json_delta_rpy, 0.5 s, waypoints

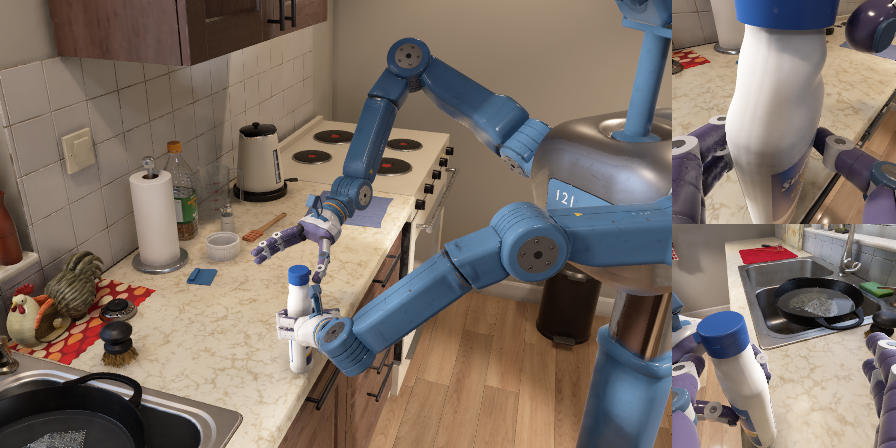R 624 -282 1107, 83 45 -34, 48 -88 0, 126, tips 0 -75 146, 12 74 147, -12 74 147. L 622 -224 1024, -5 -94 -34, -100 5 1, 42, tips 0 30 145, 12 -27 146, -12 -30 146. Camera 1001 684 1688, -40 -81 -43, -90 44 1

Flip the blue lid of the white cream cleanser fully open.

{"right": {"position": {"x": 16.6, "y": -3.4, "z": 14.8}, "rotation": {"roll": 0.0, "pitch": 0.2, "yaw": 2.4}, "thumb": {"thumb_x": 0.0, "thumb_y": 0.1, "thumb_z": 0.0}, "index": {"index_x": 0.0, "index_y": -0.1, "index_z": 0.0}, "middle": {"middle_x": 0.0, "middle_y": -0.1, "middle_z": 0.0}}, "left": {"position": {"x": 0.4, "y": 0.5, "z": 0.6}, "rotation": {"roll": -0.1, "pitch": 0.0, "yaw": 0.0}, "grip": 0.21, "thumb": {"thumb_x": 0.0, "thumb_y": -29.0, "thumb_z": -11.0}, "index": {"index_x": 0.0, "index_y": 20.0, "index_z": -6.0}, "middle": {"middle_x": 0.0, "middle_y": 22.0, "middle_z": -6.0}}}
